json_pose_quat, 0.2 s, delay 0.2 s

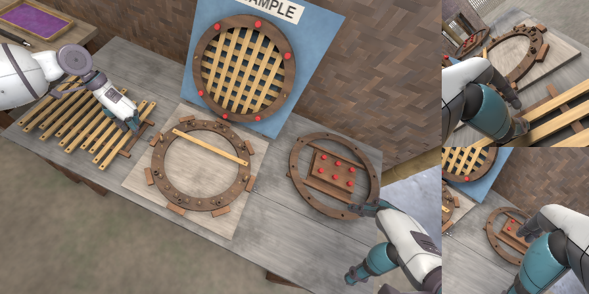R 554 -359 276, 0 0 -100, 100 0 0, 119, tips 21 -14 152, 30 130 154, 6 130 155. L 691 310 46, 0 -8 -100, 4 100 -8, 5, tips 29 -40 154, 30 -81 155, 7 -50 80. Base. Camera 386 -57 729, 48 7 -87, 37 -92 13
{"right": {"position": [0.554, -0.359, 0.276], "rotation": [0.000, -0.707, -0.707, 0.000], "gripper": 0.119, "thumb": [0.021, -0.014, 0.152], "index": [0.030, 0.130, 0.154], "middle": [0.006, 0.130, 0.155]}, "left": {"position": [0.691, 0.310, 0.046], "rotation": [0.000, 0.019, 0.999, -0.040], "gripper": 0.005, "thumb": [0.029, -0.040, 0.154], "index": [0.030, -0.081, 0.155], "middle": [0.007, -0.050, 0.080]}, "base": [0.000, 0.000, 0.000]}

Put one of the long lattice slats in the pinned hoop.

{"right": {"position": [0.554, -0.359, 0.277], "rotation": [0.000, -0.707, -0.707, -0.001]}, "left": {"position": [0.691, 0.302, 0.036], "rotation": [0.002, 0.019, 0.999, -0.040], "middle": [0.007, -0.050, 0.081]}}
